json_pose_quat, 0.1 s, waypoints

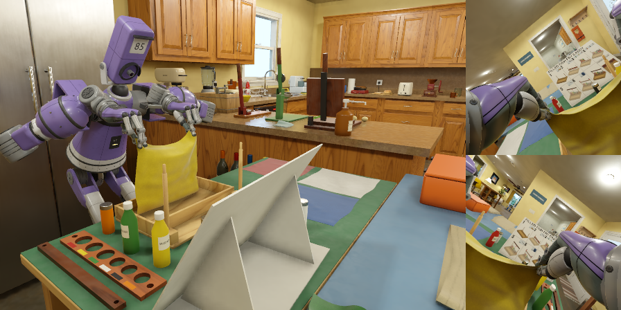R 622 -267 230, 52 1 -85, 85 0 52, 0, tips 15 40 125, 24 49 125, 7 50 126, -10 43 56. L 621 -58 230, 52 1 -86, -86 -1 -52, 0, tips 17 -40 126, 20 -51 126, 7 -45 63, -10 -43 55. Base. Camera 1345 -767 424, -60 76 -26, 79 62 1
{"right": {"position": [0.622, -0.267, 0.230], "rotation": [0.188, 0.678, 0.683, 0.194], "gripper": 0.000, "thumb": [0.015, 0.040, 0.125], "index": [0.024, 0.049, 0.125], "middle": [0.007, 0.050, 0.126], "ring": [-0.010, 0.043, 0.056]}, "left": {"position": [0.621, -0.058, 0.230], "rotation": [0.191, -0.684, 0.678, -0.187], "gripper": 0.000, "thumb": [0.017, -0.040, 0.126], "index": [0.020, -0.051, 0.126], "middle": [0.007, -0.045, 0.063], "ring": [-0.010, -0.043, 0.055]}, "base": [0.000, 0.000, 0.000]}

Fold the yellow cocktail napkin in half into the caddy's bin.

{"right": {"position": [0.647, -0.266, 0.217], "rotation": [0.195, 0.677, 0.682, 0.199], "thumb": [0.016, 0.055, 0.120], "index": [0.022, 0.043, 0.123], "middle": [0.006, 0.043, 0.122]}, "left": {"position": [0.645, -0.058, 0.216], "rotation": [0.197, -0.683, 0.676, -0.195], "thumb": [0.016, -0.057, 0.120], "index": [0.019, -0.036, 0.120], "ring": [-0.010, -0.042, 0.056]}, "base": [0.000, 0.000, 0.001]}
